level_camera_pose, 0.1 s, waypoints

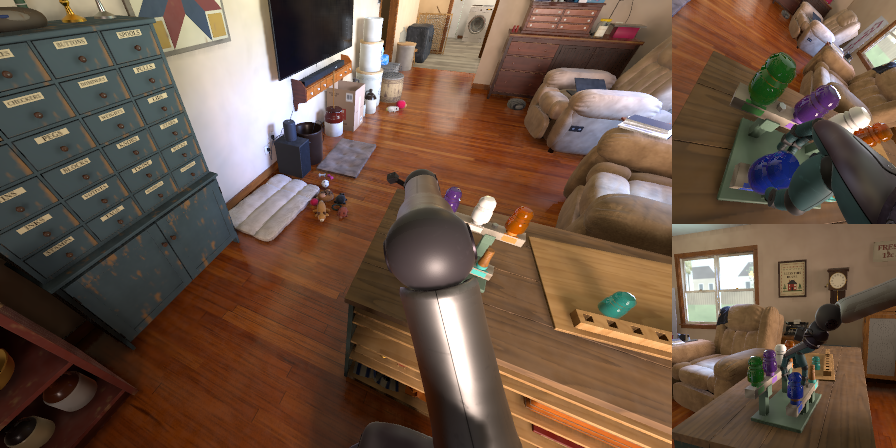R 278 570 600, 1 100 -1, 73 0 68, 49, tips 15 14 125, 24 79 126, 6 78 126, -10 40 59, -22 40 53. Base. Camera 735, 0 69 72, 100 0 0
R569642400501600499573500568049t500500500i500500500m500500500r500500500l500500500 B500500500

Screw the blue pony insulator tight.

R569642400502600500511500599048i499500500r500500503l501499503 B500501500
